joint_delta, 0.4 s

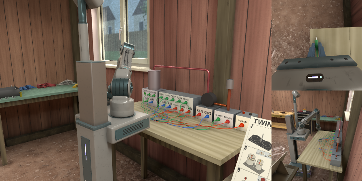R joints -35 51 26 114 13 -7 -51, 319 486 15, 4 50 -86, 100 -8 0, 11. Torso joints 570. Base. Camera -766 -890 522, 71 67 -19, 68 -73 -2

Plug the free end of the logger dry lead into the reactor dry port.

R498468490510516514514496 B500500500
